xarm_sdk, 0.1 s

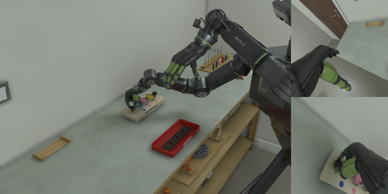R 552 -494 70, 0 0 -100, 61 -79 0, 10, tips 15 30 124, 15 66 125, 7 43 66, -10 40 59, -21 41 54. L 534 44 451, 0 0 -100, -100 0 0, 96, tips 15 12 123, 21 -106 124, 4 -106 125, -13 -107 122, -28 -104 102. Base. Camera 965 908 885, -29 -84 -46, -95 33 0
right.set_servo_cartesian([552.3, -494.3, 69.5, -180.0, 0.3, 37.4])
right.set_gripper_position(85)
right.move_thumb(14.5, 30.2, 123.7)
right.move_index(15.2, 66.0, 124.8)
right.move_middle(6.5, 43.4, 66.4)
right.move_ring(-9.7, 40.5, 59.1)
right.move_little(-20.9, 40.5, 53.6)
left.set_servo_cartesian([533.7, 44.4, 450.9, 179.9, 0.1, -90.0])
left.set_gripper_position(850)
left.move_thumb(15.1, 12.0, 123.1)
left.move_index(21.1, -105.7, 124.2)
left.move_middle(4.0, -106.2, 125.3)
left.move_ring(-12.5, -106.9, 121.5)
left.move_little(-28.1, -104.4, 102.2)
base.move(0.0, 0.0, 0.0)

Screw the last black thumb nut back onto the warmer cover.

right.set_servo_cartesian([552.6, -495.0, 69.9, -180.6, 0.3, 10.4])
right.set_gripper_position(0)
right.move_thumb(15.8, 40.5, 121.5)
right.move_index(16.4, 55.5, 121.7)
right.move_middle(6.5, 43.6, 64.3)
right.move_ring(-9.7, 41.6, 56.7)
right.move_little(-20.9, 40.6, 52.2)
left.set_servo_cartesian([533.4, 44.1, 451.0, 179.9, 0.1, -90.0])
